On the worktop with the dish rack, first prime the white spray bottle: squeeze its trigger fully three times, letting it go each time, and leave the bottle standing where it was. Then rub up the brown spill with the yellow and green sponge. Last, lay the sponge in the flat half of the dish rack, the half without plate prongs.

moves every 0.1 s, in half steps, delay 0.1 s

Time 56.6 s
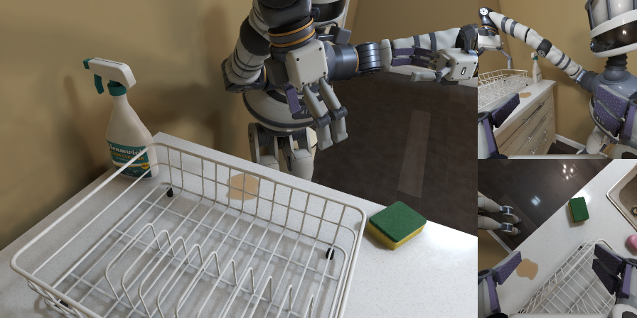C538 R534573364534594501530490405116e512552422 L597573433400507506506503600120e674577494

R603554467508510471500
R600560467506510472500
R593564466501512476500
R587568465496512476500
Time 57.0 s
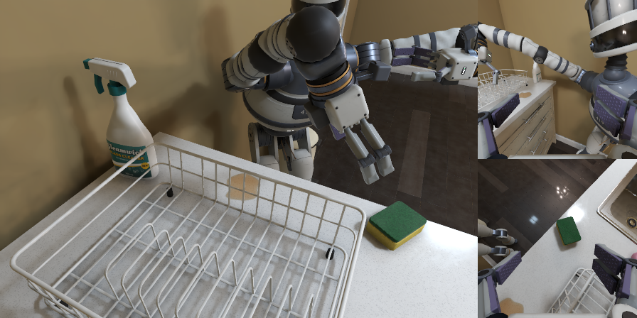C538 R554585358549587504521492403116e516560417 L597573433400507506506503600120e674577494

R575564468494510480500
R558554472492508484500
R537538481493506490500
R518518491496504493500
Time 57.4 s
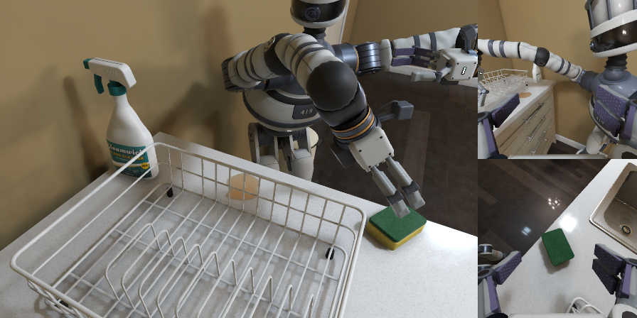C538 R568597352559580498514487402116e525562419 L597573433400507506506503600120e674577494

hold
hold
hold
R513526499
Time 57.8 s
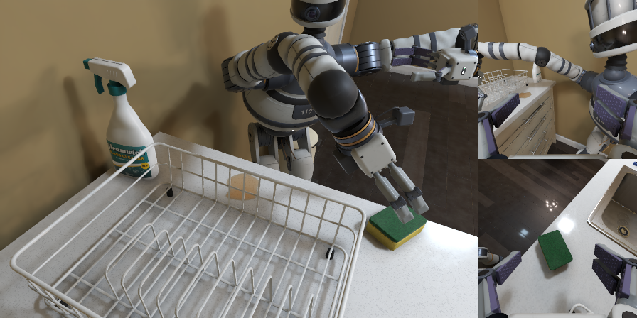C538 R569598351561579496513486402116e527562420 L597573433400507506506503600120e674577494

R525552498
R529568498
R527564497
R523558499e525522503
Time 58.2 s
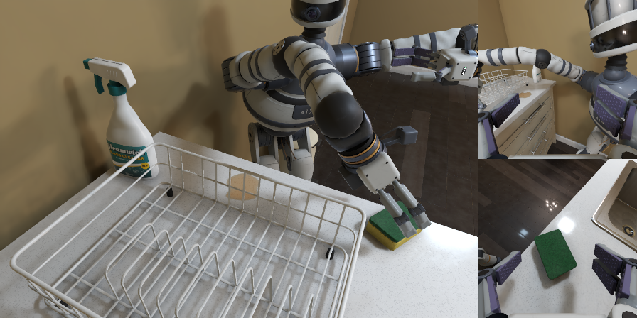C538 R574608351561579496513486402116e530564420 L597573433400507506506503600120e674577494

R521550499
R513530499
R504512500
hold
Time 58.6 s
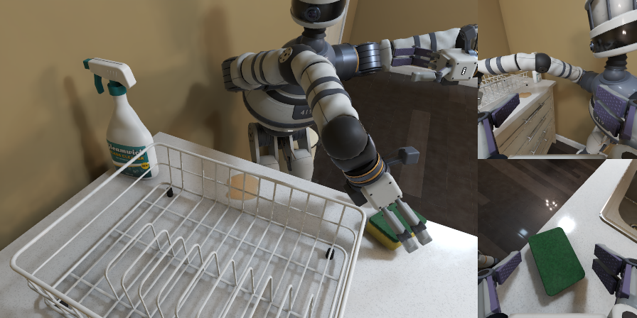C538 R577617351561579496513485402116e533568420 L597573433400507506506503600120e674577494

R500500500500500500460
R500500500500500500460
R500500500500500500460
hold
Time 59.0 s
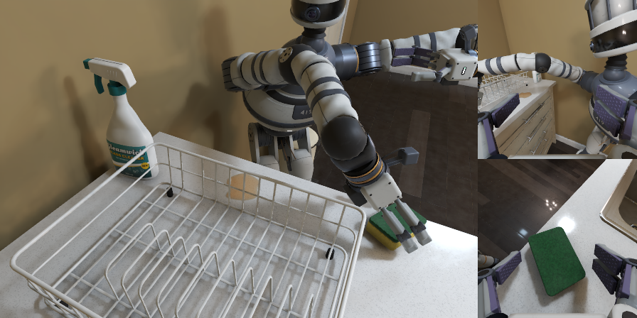C538 R577617351561579496513485402116e534568420 L597573433400507506506503600120e674577494

hold
R500500500500500500460
R500500500500500500460
R500500500500500500490
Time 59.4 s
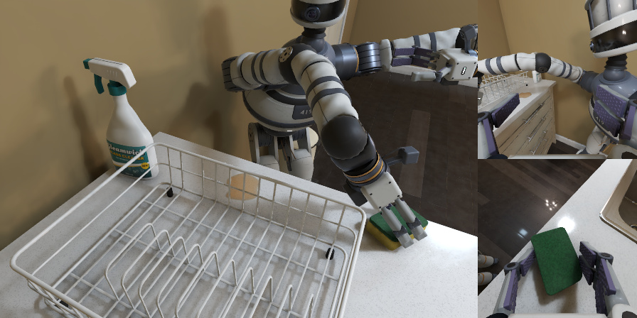C538 R577617351561579496513485402076e534568420 L597573433400507506506503600120e674577494

R500500500500500500490
R500500500500500500490
R500500500500500500490
R500502500500500500490
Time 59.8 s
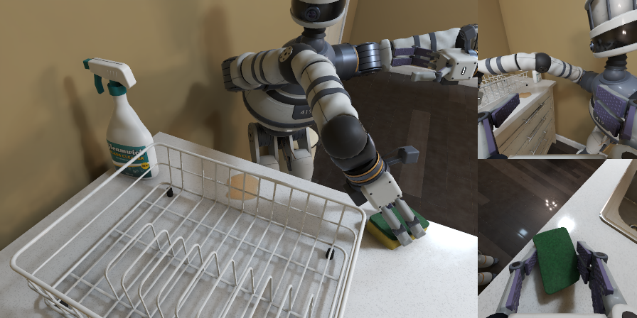C538 R577616351561579496513485402064e534568420 L597573433400507506506503600120e674577494

R500502500500500500490
R500502500500500500490
R500502500500500500490
R500502500500500500490
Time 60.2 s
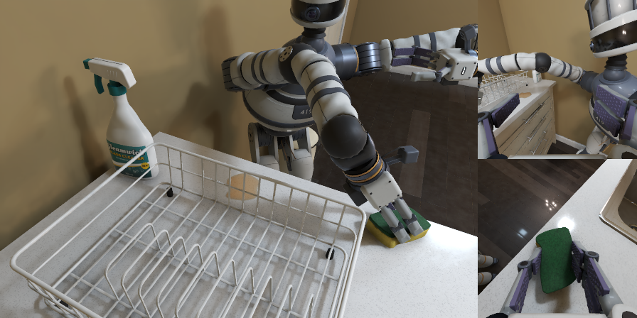C538 R577616351561579496513485402047e534568420 L597573433400507506506503600120e674577494

R500504500500500500490
R500504500503500501490
hold
hold
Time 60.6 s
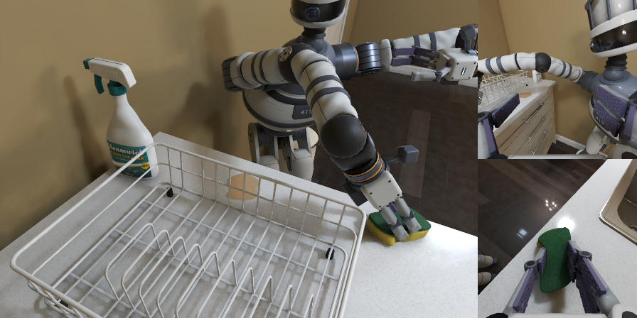C538 R577616351561579496513485402035e533568420 L597573433400507506506503600120e674577494

R500504500500500500500
R500504500500500500496
hold
hold
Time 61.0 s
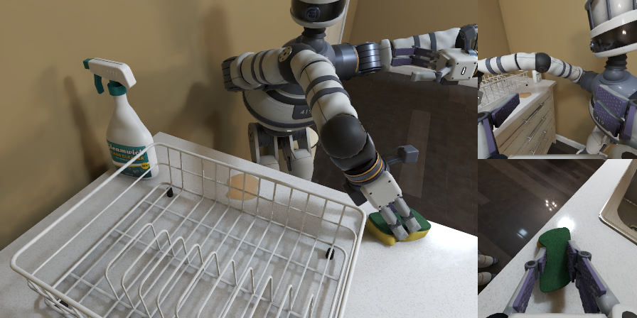C538 R577616351561579496513485402034e533568420 L597573433400507506506503600120e674577494

hold
hold
hold
hold
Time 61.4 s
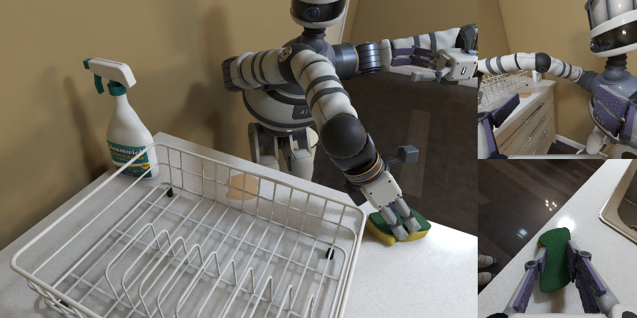C538 R577616351561579496513485402034e533568420 L597573433400507506506503600120e674577494

hold
hold
R494478502
R483452504
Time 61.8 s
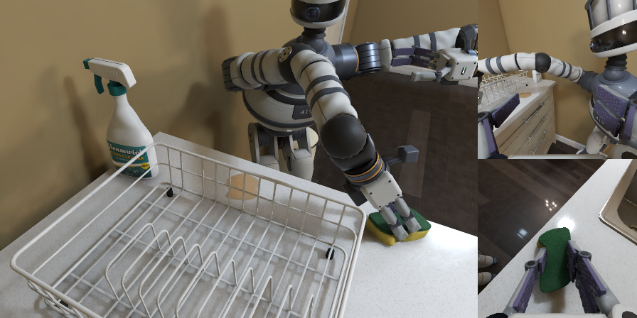C538 R577616351561579496513485402034e533568420 L597573433400507506506503600120e674577494

R467436512502502499500
R449444521
R427458531503506498500
R408474538503510498500e493440540
